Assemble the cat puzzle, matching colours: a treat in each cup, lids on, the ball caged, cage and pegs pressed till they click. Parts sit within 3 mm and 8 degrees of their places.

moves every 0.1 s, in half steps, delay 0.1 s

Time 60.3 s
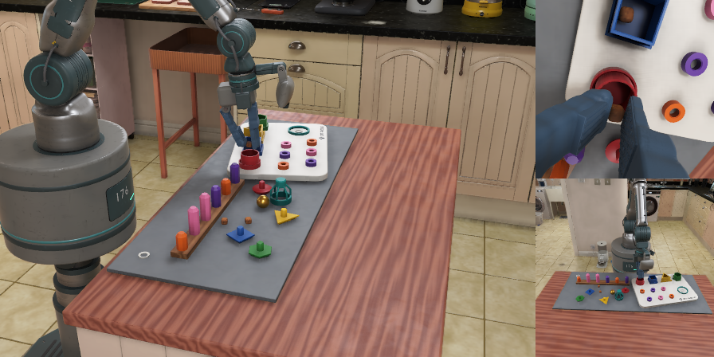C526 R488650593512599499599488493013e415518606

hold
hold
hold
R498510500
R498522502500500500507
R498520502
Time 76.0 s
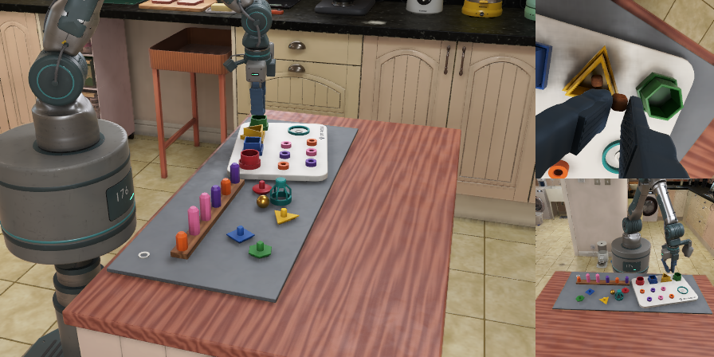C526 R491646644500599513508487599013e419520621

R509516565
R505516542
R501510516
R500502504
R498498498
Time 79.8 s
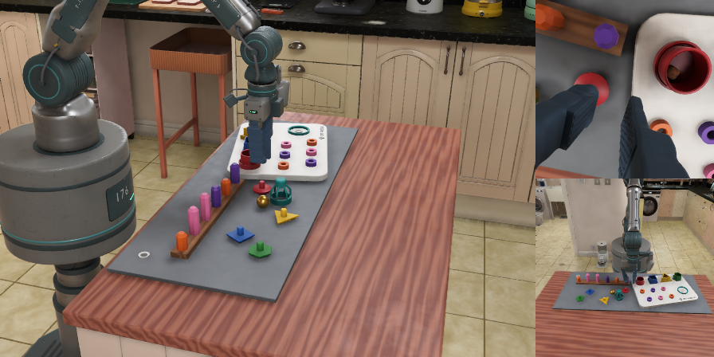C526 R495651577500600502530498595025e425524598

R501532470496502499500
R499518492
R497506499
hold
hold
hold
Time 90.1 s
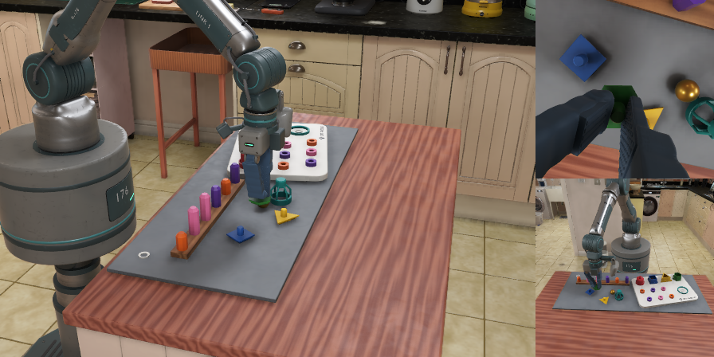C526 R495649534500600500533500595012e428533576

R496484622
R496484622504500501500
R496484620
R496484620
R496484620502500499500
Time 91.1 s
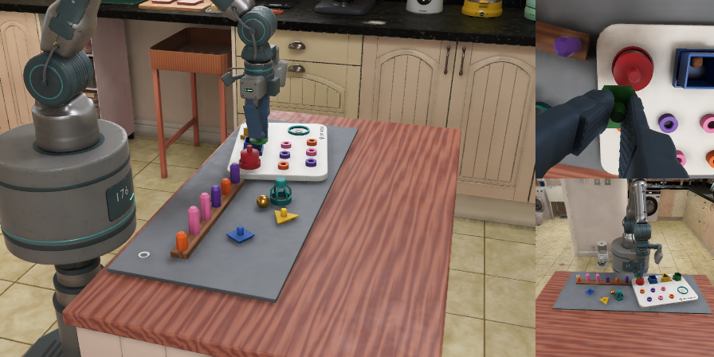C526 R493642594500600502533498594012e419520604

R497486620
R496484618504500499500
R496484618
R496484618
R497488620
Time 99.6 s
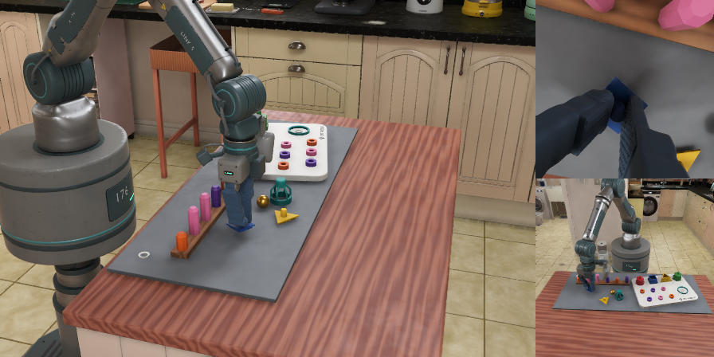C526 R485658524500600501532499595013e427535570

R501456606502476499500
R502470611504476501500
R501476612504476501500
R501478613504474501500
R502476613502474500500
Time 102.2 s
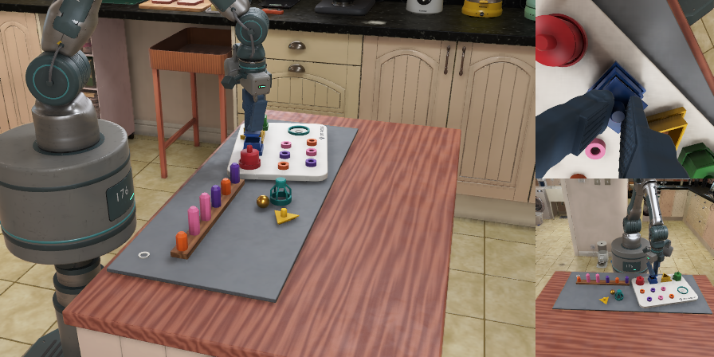C526 R487648616497600505460495591012e419519613

hold
hold
R498508499502498501500
R498520499
R498522499
R497516501501500498500
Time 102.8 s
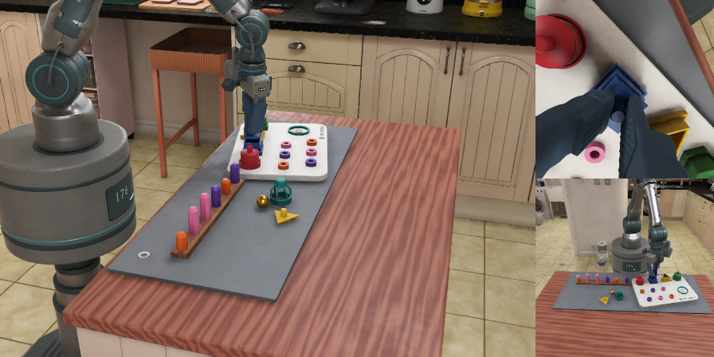C526 R487650615496600505459494591012e420520613

R496508500
R496504498500500500510
R498500499
hold
hold
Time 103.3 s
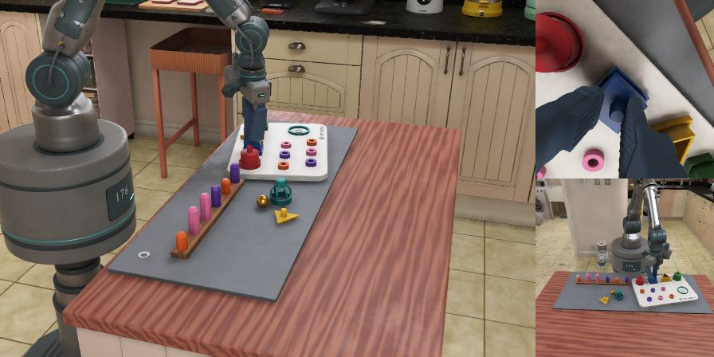C526 R487653615497600506459493591022e422521613

hold
R497490501
R497482501
R499468497
R500460485
R510456452
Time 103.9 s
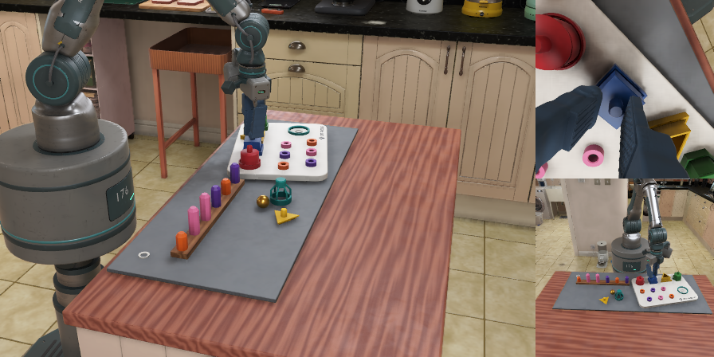C526 R487650615497600506459493591022e420520613

R516460420498500499503
R524474397498500499503
R523490388496500498500
R524504386
R524508386496500498500
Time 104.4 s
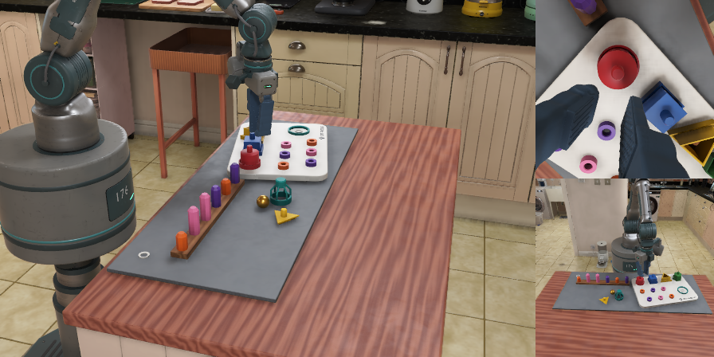C526 R492642596497600505459494591025e419520606

R524510386496500498500
R525512384
R524514386496500498500
R526514387495500498500
R525516389
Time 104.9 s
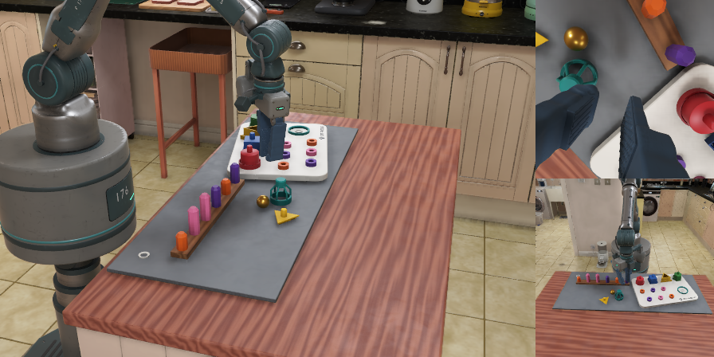C526 R498645568498600504459496591025e427526593

R525522391
R521532404496500498500
R517538422
R512536453
R506532476496500498500
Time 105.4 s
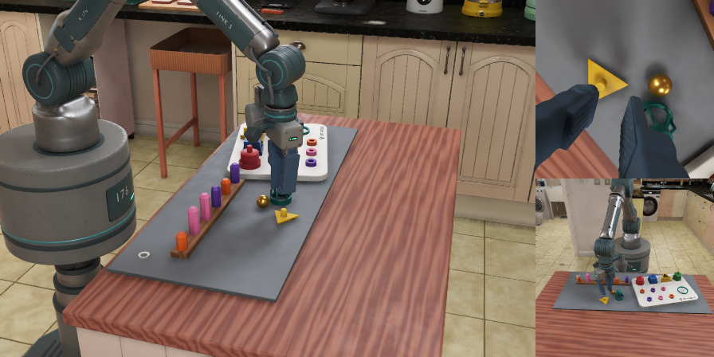C526 R504652542499600502459498591025e434537580

R502518495
hold
hold
hold
hold
hold
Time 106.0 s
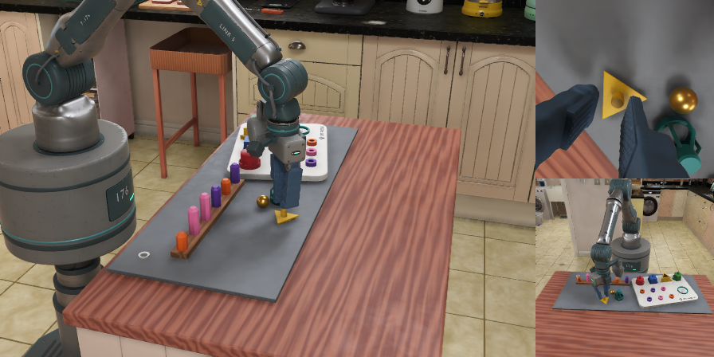C526 R505657539500600501459499591025e437539577

R498498505
hold
hold
R499496502
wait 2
R498514504
R498530504
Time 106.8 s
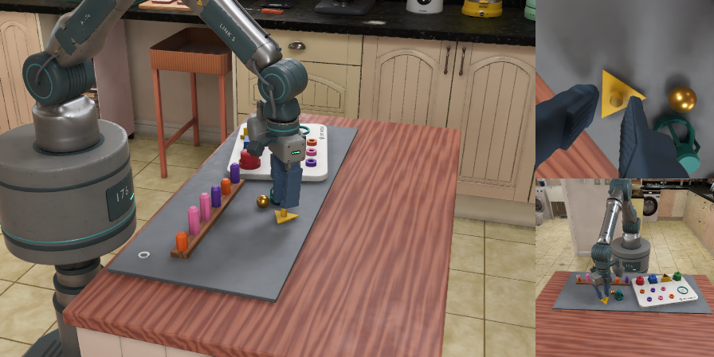C526 R505657539500600501459499591025e437539578

R498534504
R499524502
R499510502
R499504502
hold
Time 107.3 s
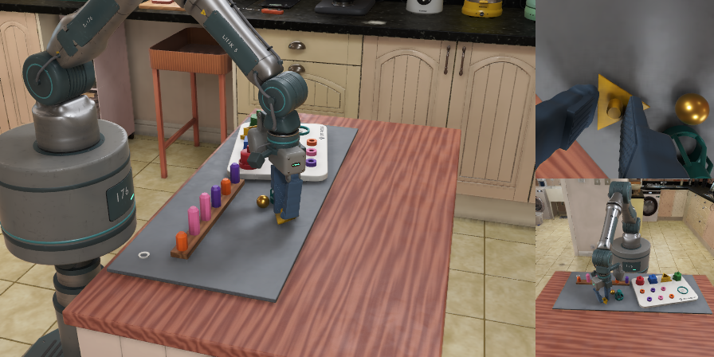C526 R505663539499600501459499591025e439542576

R497498501500500500484
hold
hold
hold
R498494504
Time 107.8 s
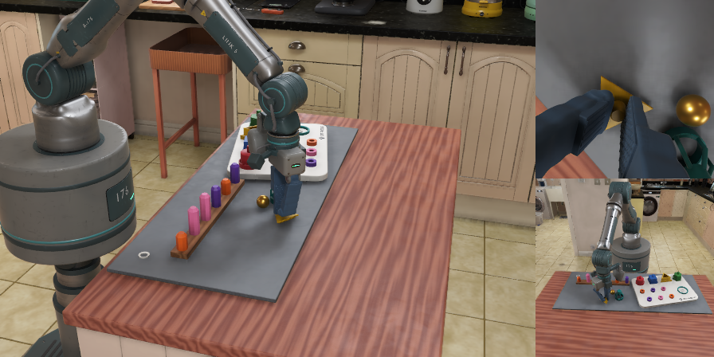C526 R505664539499600501459499591012e439542576

R498478504500500500497
R498458510500500500497
R495432526500494500497
R489418550500488500505
R484422578499480502500
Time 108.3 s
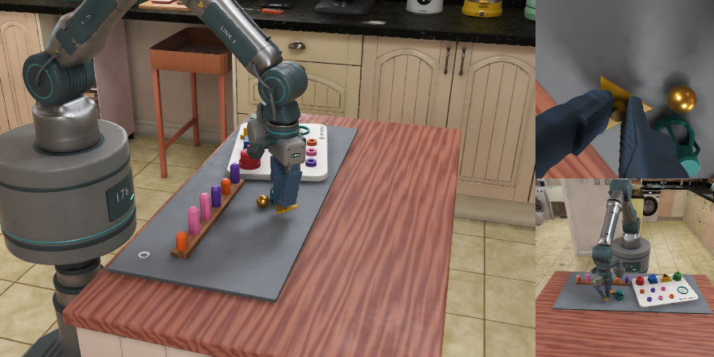C526 R505657541499600501458499591012e436539579

R481440598501476503500
R481464612503472504500
R478478615503470502500
R477486617502470501500
R477486618502470501500
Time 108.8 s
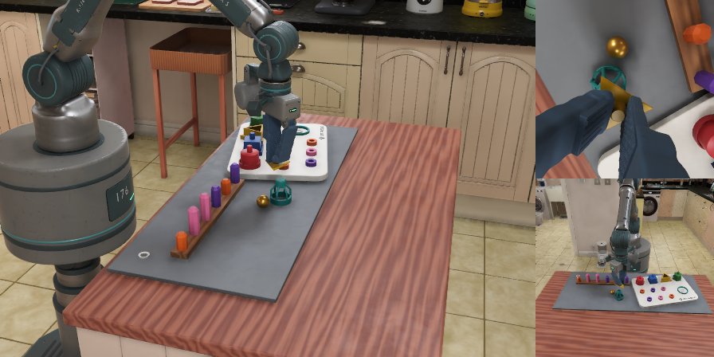C526 R501644564498600501440498580012e428527592

R476488619503470503500
R477488618504470501500
R477490617504470501500
R476488616503470503500
R477488617502470503500
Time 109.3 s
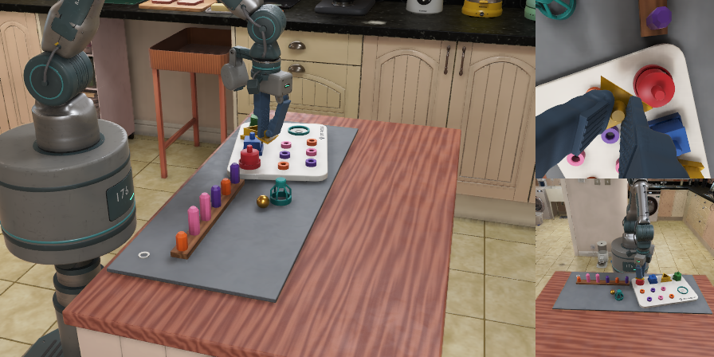C526 R495641594497600501421497561012e421521605

R479490617504470502500
R478496615503470501500
R478502613503472501500
R478516602503474501500
R483528583503480501500
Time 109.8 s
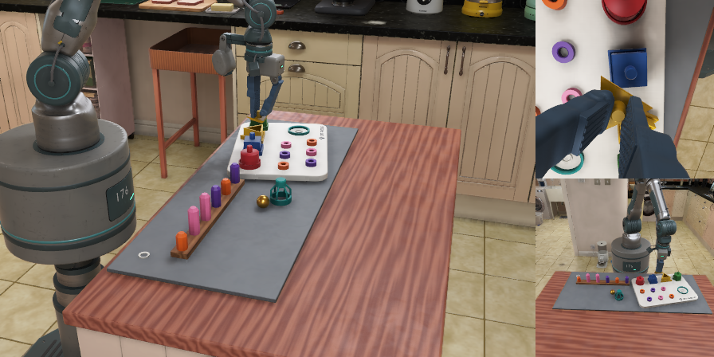C526 R490640623495600500408495539012e417519617

R489536551503486501500
R496532525
R497520505
hold
hold
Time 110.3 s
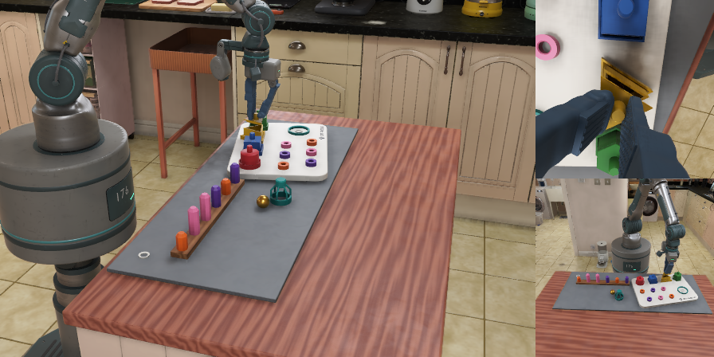C526 R488648635494600501404494529012e421521622

hold
hold
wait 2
R497498497
R496498495
hold
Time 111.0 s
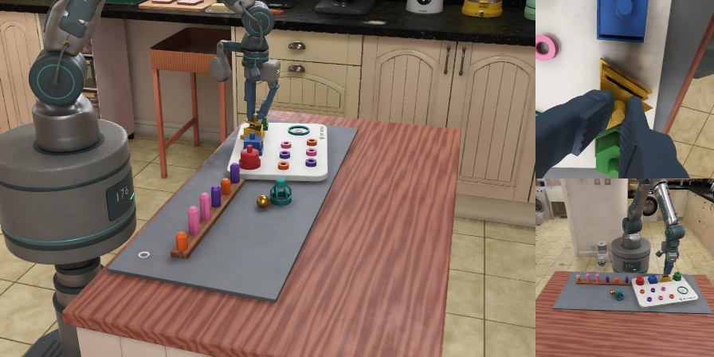C526 R488648635494600501404494529012e421521622

hold
hold
R498508499
R498518499501500502500
R498522501
R500516500
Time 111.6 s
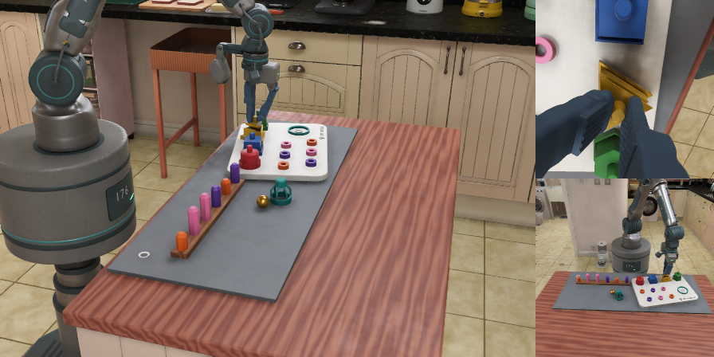C526 R487650634494600501404494529012e422522622

R498508499
R498504499502500499511
R498500499
R498500499500500500500
hold
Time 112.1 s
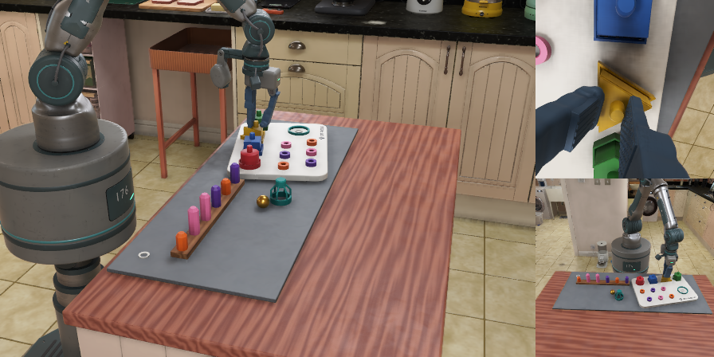C526 R488652634493600502404493529023e424523622

hold
R496490499
R495482497
R494468495
R498462486500502500500
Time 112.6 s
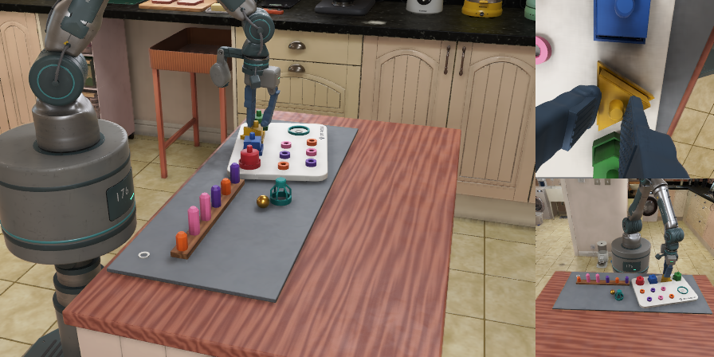C526 R487651634493600502404493529023e423522622

R500454458500508500500
R501456429501514502500
R503468406501518502500
R505484396501518502519
R504498391501518502500
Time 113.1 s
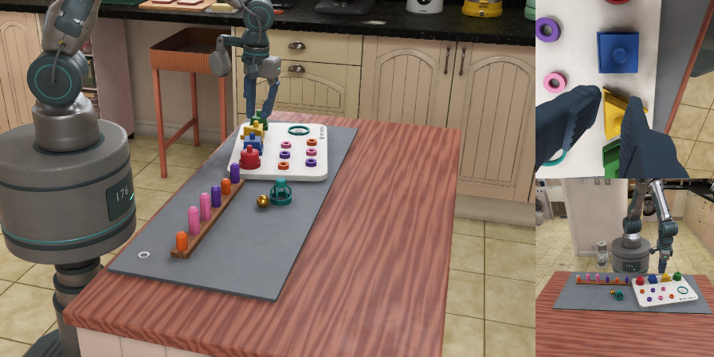C526 R488642622493600503407492536023e418519616

R504504389501520502500
R503506390498520501500
R505506392498520501500
R503506392498520501500
R506508391500520500500
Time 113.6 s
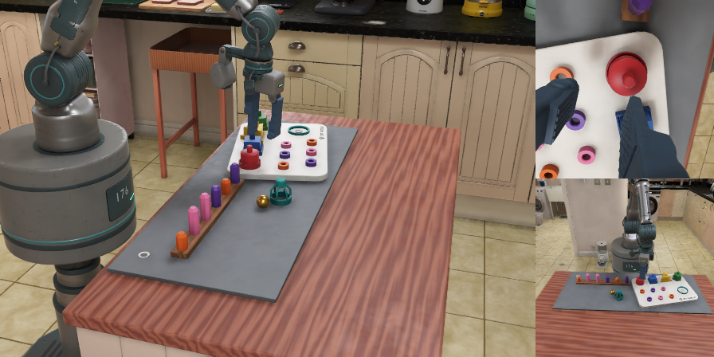C526 R489643595492600505415490551042e420521605

R505510391498520501500
R504510392498520501500
R504516394498520501500
R504524398500518500500
R504534414499516501500
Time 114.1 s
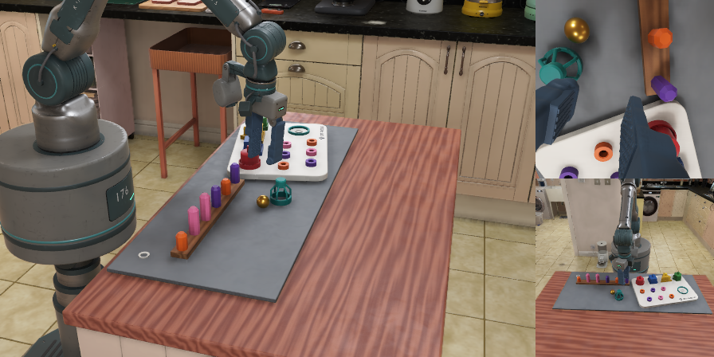C526 R491646568492599507425489566042e425525592

R502540435499512501500
R501538465499508501500
R500530483
R500516497
hold
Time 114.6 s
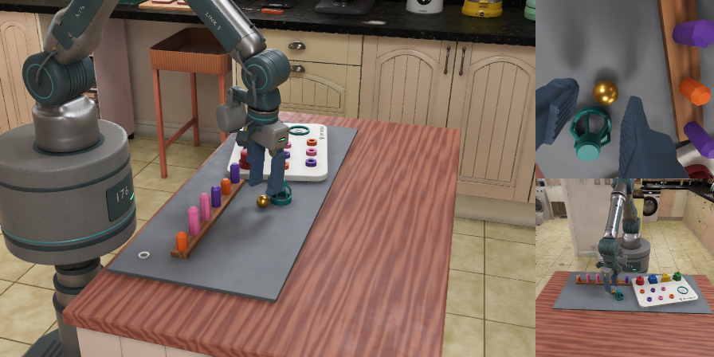C526 R492655553492599509432488572042e431532583

hold
R497498503
hold
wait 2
R499498504
R500498506
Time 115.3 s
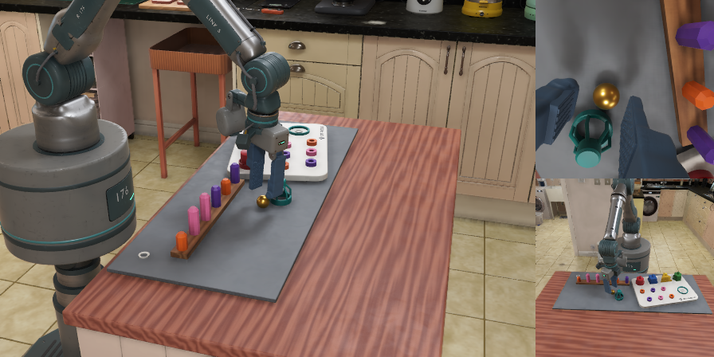C526 R492656553492599508432488572042e431533583

hold
hold
hold
R499510501
R499522501
R497530503
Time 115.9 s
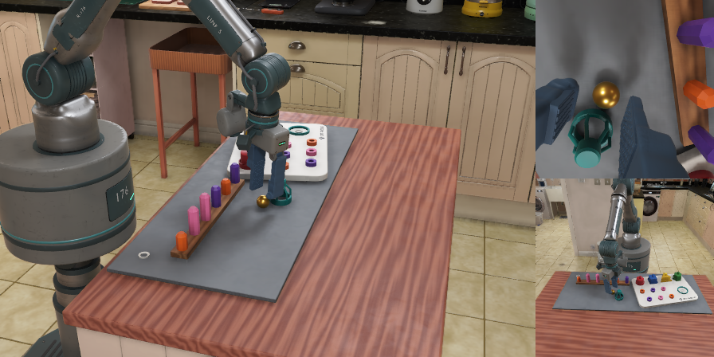C526 R492657554492599508432488572042e432533583

R499530501
R499522501
R499516501
hold
R497504503
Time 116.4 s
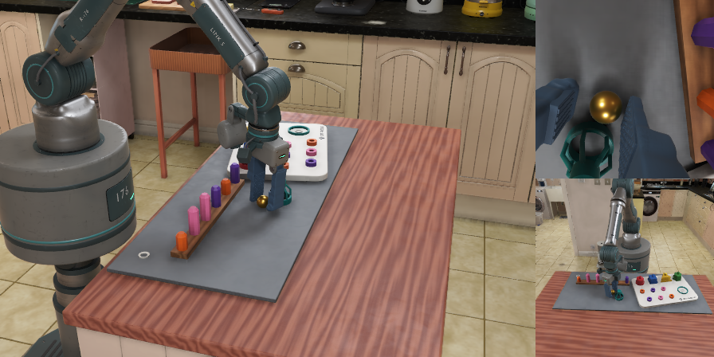C526 R492664554492599508432488572042e435536581

R499500501
R499498501499500499482
hold
hold
hold
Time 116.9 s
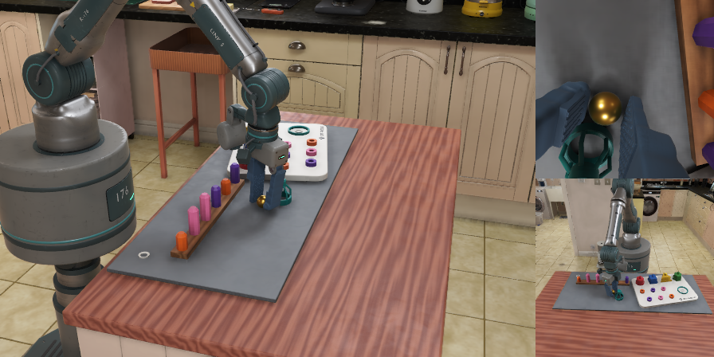C526 R492664554492599508432489572027e435536581

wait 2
R499488501500500500496
R497468503
R500440511
R504414528
R512408555
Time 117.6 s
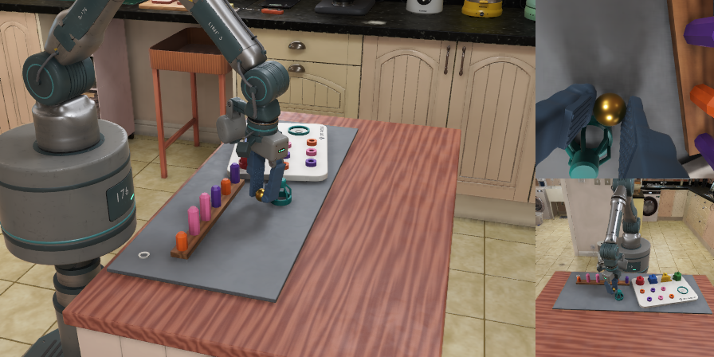C526 R492659554492599508432489572027e432533583

R519422583
R524450604
R527476615
R525496619503500500500
R525506619
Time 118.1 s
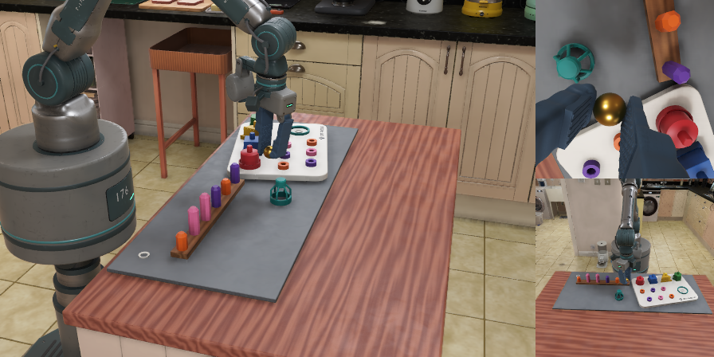C526 R497643574492599507432490572027e427526595

R525510619
R528510619
R528510619
R527510618
R525510617
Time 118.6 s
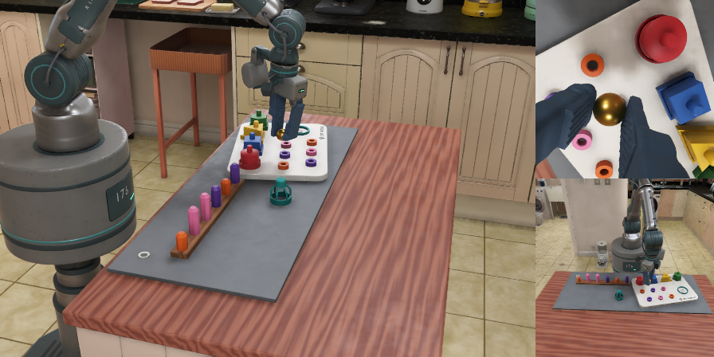C526 R504645604492599507432489572027e432527607

R525510617
R527510618
R527514618
R525518611
R522522597
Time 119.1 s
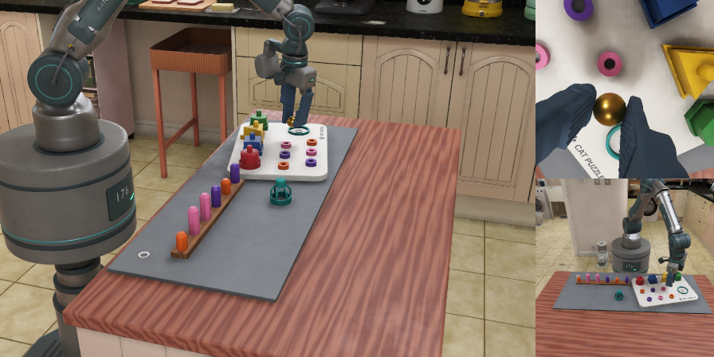C526 R511649634492599507432489572027e438532620

R515524574
R510524548
R504520523
R502508507
hold
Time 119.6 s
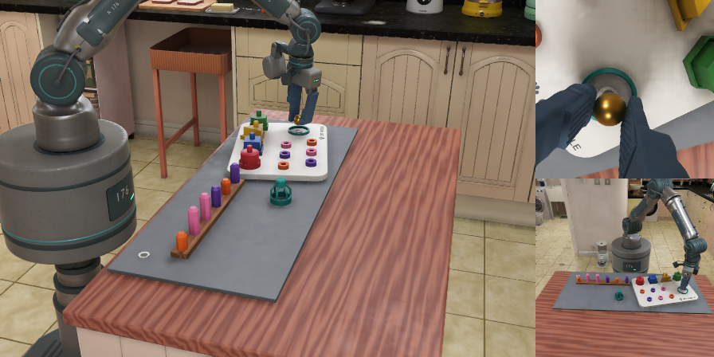C526 R515655651492599507432489572027e443538629

hold
R497498497
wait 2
R498498496
R497498494
hold
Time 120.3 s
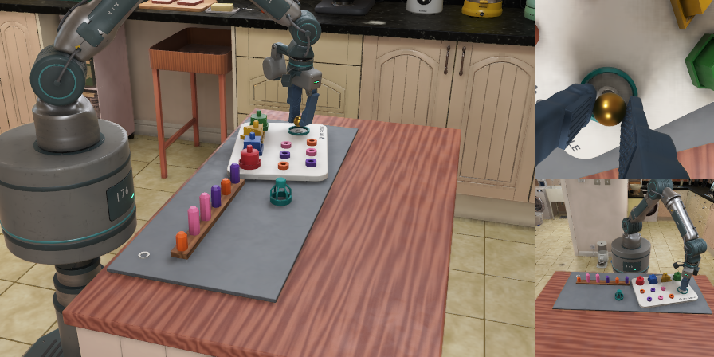C526 R516656651492599508432489572027e443538629

R497496497
hold
hold
R499506499
R497514500
R497516500
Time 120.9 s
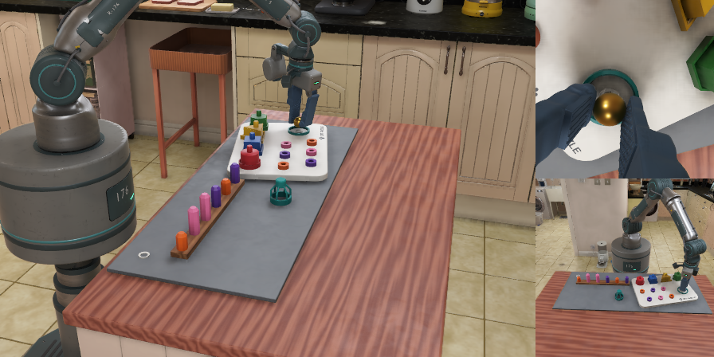C526 R515657650492599508432489572027e443538629

R499510499
R499506499
R499504499500500500511
hold
hold
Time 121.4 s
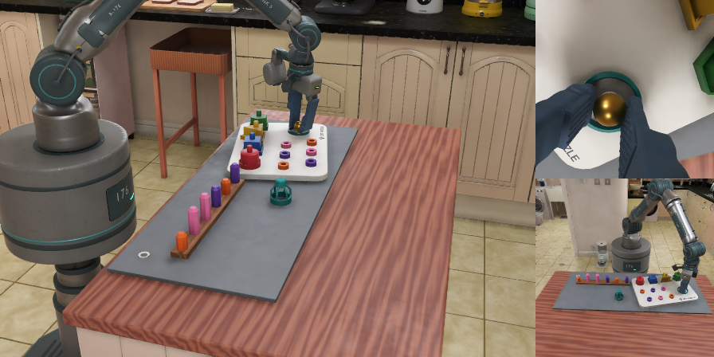C526 R516659650492599508432489572030e445540629

hold
R499496499
R497490500
R494480500
R494466497
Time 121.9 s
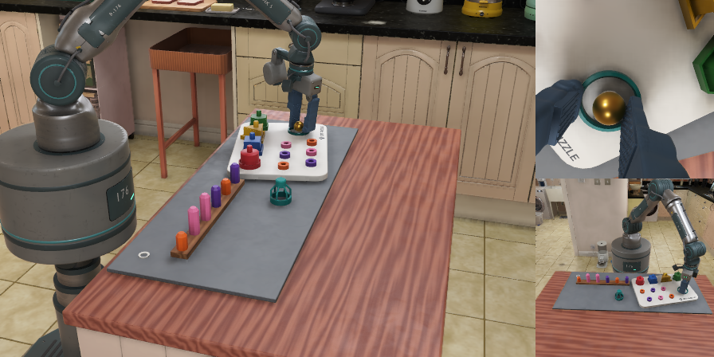C526 R516659651492599508432489572038e445540629

R494452489500498500500
R493440463499496499500
R487436433499492499500
R484448404500488497500
R481468388497486497497
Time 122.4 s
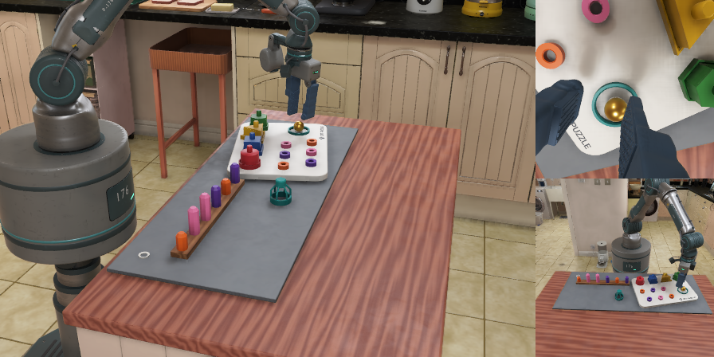C526 R514646642493600507429490570038e439534625

R481488382497486497500
R481496382497486497500
R480500380497484497500
R480502379496484498500
R479502379496486498500
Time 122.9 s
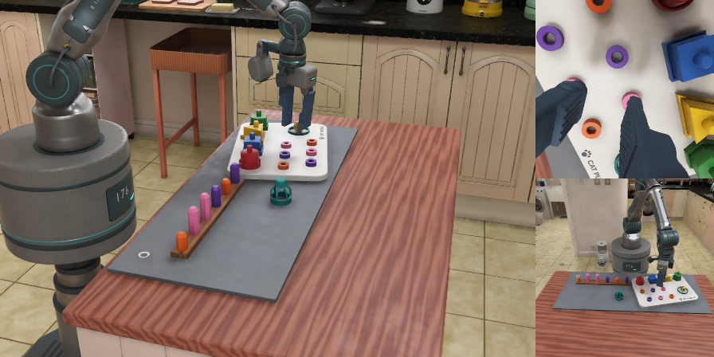C526 R509644613495600505420493560035e433528613

R481502380495486496500
R480502382495486496500
R482502382495484496500
R480502382496486498500
R480504384496486498500
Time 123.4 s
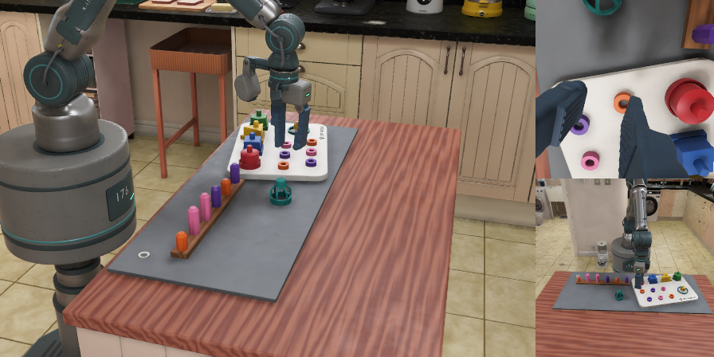C526 R505645583497600502413496549035e430527601

R482508393496486497500
R485512408496488497500
R490516434496492497500
R492516460
R495510485497498499500
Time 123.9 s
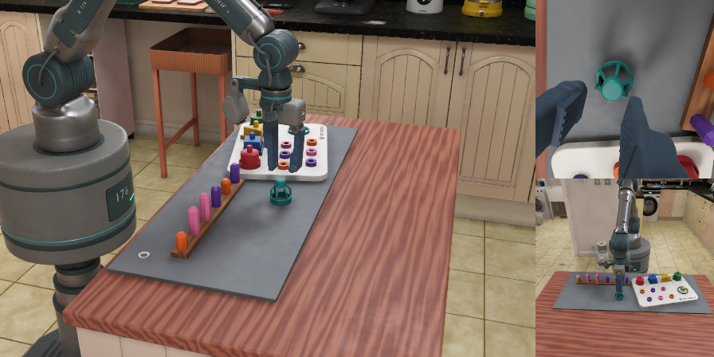C526 R502649560499600501409499540035e430529590

R498502496
hold
R498498501500500500500
hold
hold
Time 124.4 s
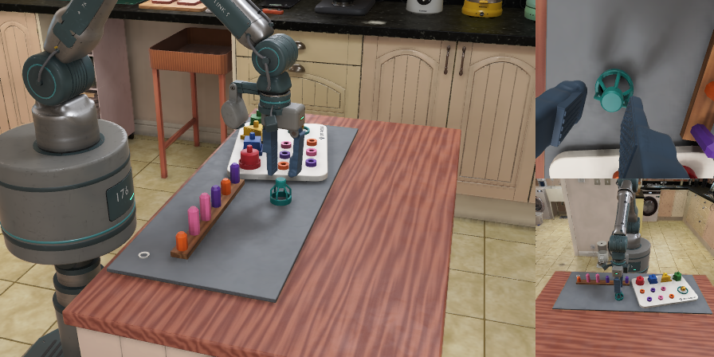C526 R502650559499600500408499540035e431530589

R499512503
R497526503
R497530503
R499520503
R498510501
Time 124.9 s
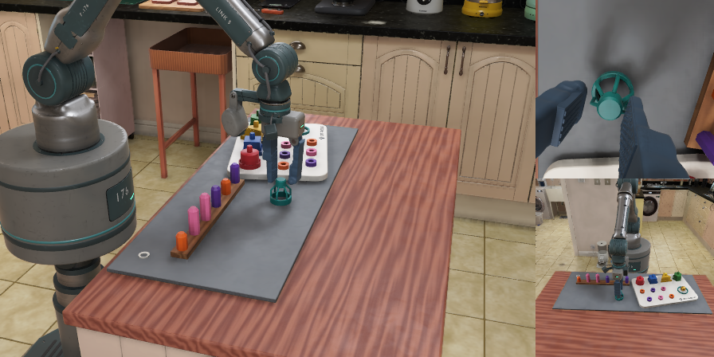C526 R502655559499600500408499540035e432532588

R498504501
R498500501
hold
R499498503500500500465
hold
hold
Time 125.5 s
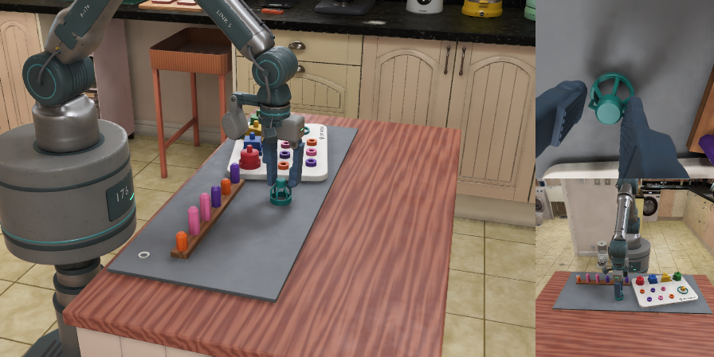C526 R501656559499600500408499540035e433532588

hold
hold
hold
R499488503
R500472509
R502456530500496500500
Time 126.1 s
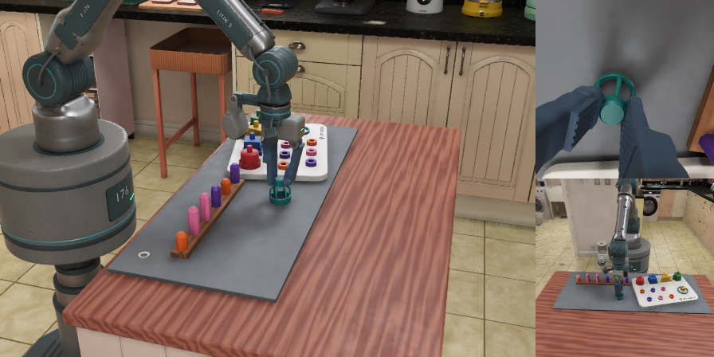C526 R502656559499600500408499540021e433532588

R506450563501492502500
R511456591501490502500
R516466606501490502500
R515476610501488502500
R514480612501486504500
